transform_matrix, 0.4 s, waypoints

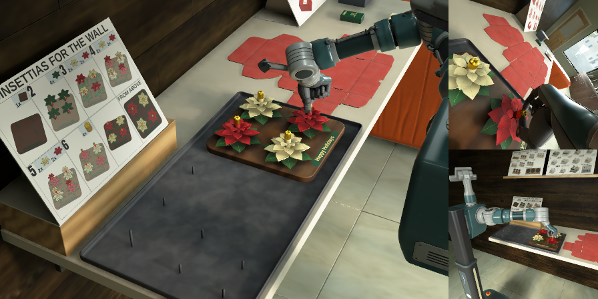R 472 -501 80, -14 -2 -99, 13 -99 0, 4, tips 16 33 106, 18 60 108, 7 45 63, -10 43 56, -22 41 51. Base. Camera 33 806 955, 38 -71 -60, -88 -47 -1
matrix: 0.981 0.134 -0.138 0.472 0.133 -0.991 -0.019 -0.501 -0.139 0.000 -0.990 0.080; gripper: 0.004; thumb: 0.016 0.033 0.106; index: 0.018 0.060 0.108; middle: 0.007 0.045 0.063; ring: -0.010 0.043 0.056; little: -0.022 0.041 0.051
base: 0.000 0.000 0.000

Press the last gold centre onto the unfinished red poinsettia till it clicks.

matrix: 0.981 0.132 -0.141 0.471 0.130 -0.991 -0.020 -0.501 -0.142 0.001 -0.990 0.080; gripper: 0.000; thumb: 0.016 0.034 0.105; index: 0.018 0.058 0.107; little: -0.021 0.040 0.051
